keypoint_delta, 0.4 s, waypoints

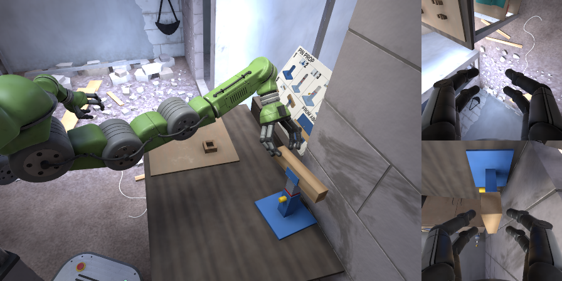R 238 571 589, 30 73 -62, 91 -1 42, 54, tips 18 -35 146, 18 34 146, -18 35 147, -18 -35 147. L -514 682 949, 28 78 56, -81 50 -29, 46, tips 18 31 147, 18 -31 147, -18 -31 146, -18 31 146. Base. Camera 825, 0 67 74, 100 -1 0

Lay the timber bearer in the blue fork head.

R480437451526544559524513574t500499500i500502500m500501500r500498500 L500500500496502498504497501i500499500m500501500r500500500 B500500500
